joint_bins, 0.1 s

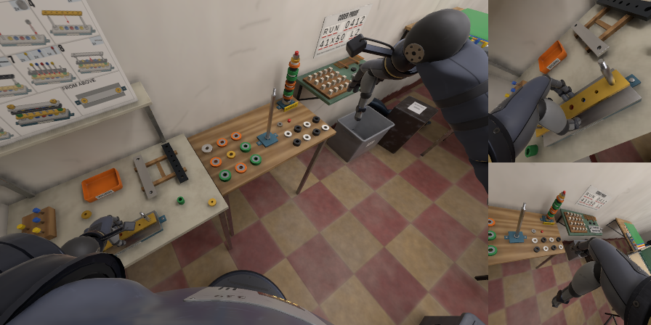R joints 66 38 -46 103 -133 97 -136, 599 -197 1188, 0 0 -100, 100 0 0, 96, tips 15 -12 123, 21 106 124, 4 106 125, -13 107 122, -28 104 102. L joints -48 14 27 126 7 -54 38, 223 450 848, -2 0 -100, -73 -68 1, 43, tips 15 -18 124, 24 -76 126, 7 -76 125, -10 -42 59, -22 -41 53. Torso joints 819. Base. Camera 121 13 1520, 57 10 -82, 18 -98 0

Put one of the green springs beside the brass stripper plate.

128 128 128 128 128 128 128 255 128 128 128 128 128 128 128 128 128 128 128 128 128 128 128 125 128 130 132 130 126 128 114 128 128 128 128 128 128 128 128 128 128 128 127 128 128 128 128 128 128 128
